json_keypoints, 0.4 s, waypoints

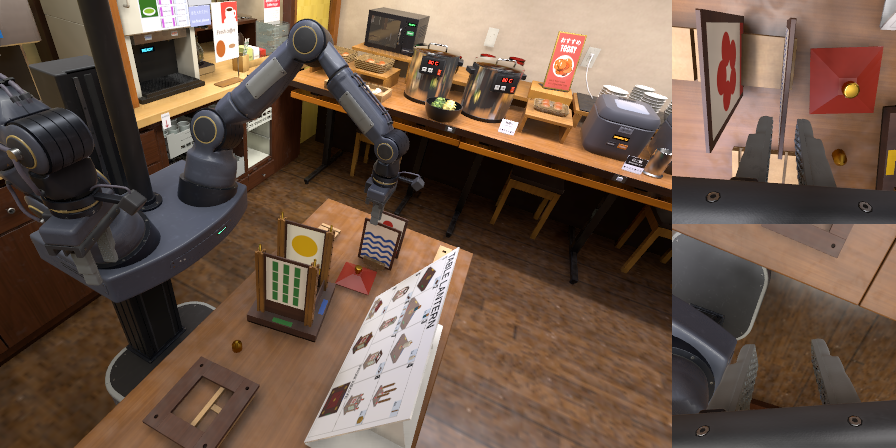R 240 -282 312, 0 0 -100, 45 -89 0, 42. L 524 302 175, 0 2 -100, 0 -100 -2, 18. Base. Camera 733 -510 772, -30 74 -61, 89 45 11
{"right": {"points": [240.9, -282.0, 432.2, 226.4, -253.8, 312.4, 254.5, -309.4, 312.1]}, "left": {"points": [524.1, 299.5, 294.6, 524.1, 283.6, 174.2, 524.1, 321.2, 175.1]}, "base": [0.0, 0.0, 0.000]}

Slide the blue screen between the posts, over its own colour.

{"right": {"points": [240.9, -282.2, 432.1, 226.5, -253.9, 312.3, 254.5, -309.5, 312.0]}, "left": {"points": [524.4, 300.5, 270.3, 524.3, 290.1, 150.0, 524.2, 316.7, 150.7]}, "base": [0.0, 0.2, 0.000]}
